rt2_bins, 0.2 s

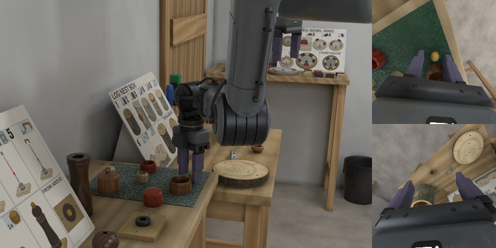R 408 -448 301, 0 0 -100, 0 100 0, 94. L 392 11 31, 0 0 -100, -100 9 0, 44. Base. Camera -390 854 487, 66 -70 -27, -72 -69 1

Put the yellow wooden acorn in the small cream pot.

0 128 128 128 128 128 128 0 128 128 128 128 128 128 215 128 128 128
